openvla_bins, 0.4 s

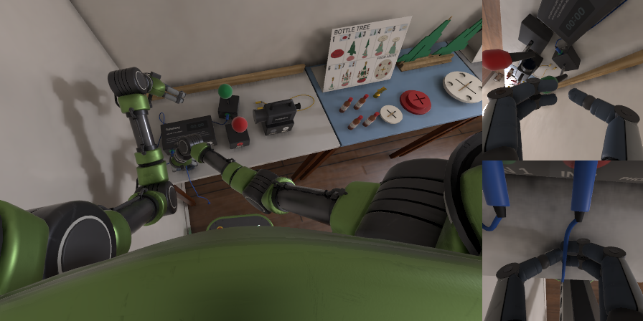R -259 36 945, -2 32 95, 93 -35 14, 0, tips 0 -7 130, 12 5 131, -12 5 131. L -237 -257 765, 56 0 83, -68 -56 47, 14, tips 0 17 129, 12 -15 131, -12 -14 131. Base. Camera 894, 0 -37 -93

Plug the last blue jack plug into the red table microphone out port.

128 123 116 128 128 128 0 128 132 126 128 124 126 128 125 126 128 128 128 128 128 128 29 128 128 128 128 128 128 128 128 128 128 128 128
